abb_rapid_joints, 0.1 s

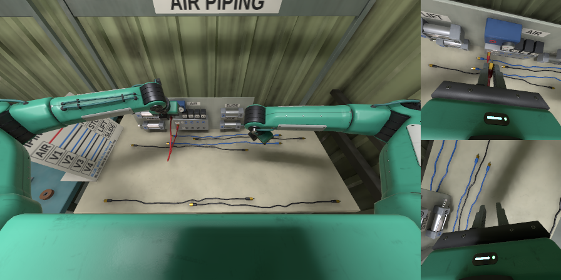R joints 83 42 -101 118 -122 101 -42, 529 -242 166, 24 -43 -87, -87 -49 1, 24. L joints 83 46 -92 114 55 -75 73, 624 187 222, 50 -1 -87, -1 -100 0, 12. Torso joints 767. Base. Head 0 53. Camera 130 0 689, 60 0 -80, 0 -100 0
T_ROB_R: MoveAbsJ [83.3,41.7,-101.2,117.7,-121.5,101.1,-41.9], vmax, fine, tool0;
T_ROB_R: g_MoveTo 24.4;
T_ROB_L: MoveAbsJ [83.4,46.0,-91.6,113.9,54.7,-75.4,72.6], vmax, fine, tool0;
T_ROB_L: g_MoveTo 12.4;
Set_torso [766.7];
Set_base [0.0,0.0,0.0];
Set_head [0.1,53.0];

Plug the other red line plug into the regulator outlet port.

T_ROB_R: MoveAbsJ [83.3,41.7,-101.3,117.8,-121.5,101.1,-41.9], vmax, fine, tool0;
T_ROB_L: MoveAbsJ [82.7,45.5,-91.7,112.1,54.0,-74.4,71.8], vmax, fine, tool0;
T_ROB_L: g_MoveTo 0.0;
